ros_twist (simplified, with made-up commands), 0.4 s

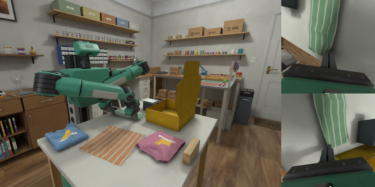R 561 32 29, -11 47 -87, -11 87 48, 2. L 357 4 28, 3 48 -87, 10 -87 -48, 2. Base. Camera 1094 -590 401, -60 76 -25, 78 62 0

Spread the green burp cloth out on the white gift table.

right_twist: {linear: {x: 0.000, y: 0.000, z: 0.000}, angular: {x: 0.00, y: -0.02, z: 0.00}}
right_gripper: {position: 0.018}
left_twist: {linear: {x: 0.000, y: 0.000, z: 0.000}, angular: {x: 0.00, y: 0.00, z: 0.00}}
left_gripper: {position: 0.018}
cmd_vel: {linear: {x: 0.000, y: 0.000}, angular: {z: 0.000}}
